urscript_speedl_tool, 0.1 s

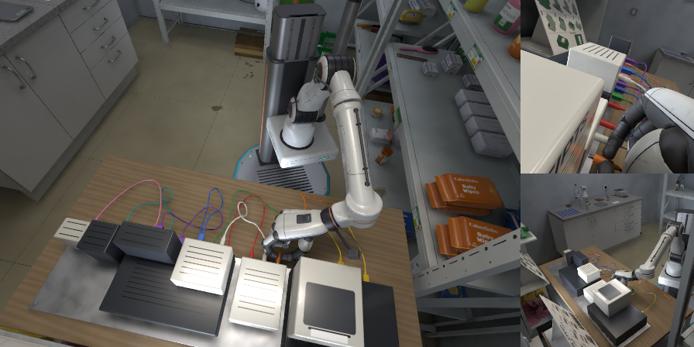R 95 776 230, -26 92 -30, -96 -20 20, 0, tips 24 52 155, 26 77 157, 9 64 89, -15 62 79, -32 60 72. Base. Camera 810, 5 82 57, 100 -5 0

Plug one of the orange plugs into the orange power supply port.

speedl(in_tool([0.007, -0.002, 0.000, 0.00, 0.00, 0.00]), a=5)
rq_move(255)
set_thumb([0.000, 0.000, 0.000])
set_index([0.000, 0.000, 0.000])
set_middle([0.000, 0.000, 0.000])
set_ring([0.000, 0.000, 0.000])
set_little([0.000, 0.000, 0.000])
set_base([0.000, 0.000, 0.00])
